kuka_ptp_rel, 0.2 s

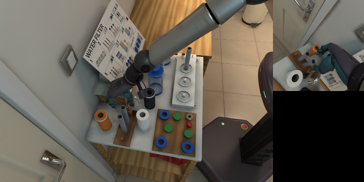R joints -9 49 5 80 4 14 -12, 687 173 200, 0 0 -100, 94 34 0, 40, tips 15 19 125, 24 74 126, 6 74 126, -10 40 66, -22 39 60. Torso joints 799. Base. Camera 484 546 868, 19 -54 -82, -98 -20 -9

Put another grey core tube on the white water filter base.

PTP_REL {A1 0.33, A2 1.93, A3 0.33, A4 -0.39, A5 -0.03, A6 -0.96, A7 -0.30}
GRIP(38.3)
SET_thumb({thumb_x -0.1, thumb_y 2.3, thumb_z 0.0})
SET_index({index_x 0.0, index_y -1.0, index_z 0.0})
SET_middle({middle_x 0.0, middle_y -1.1, middle_z 0.0})
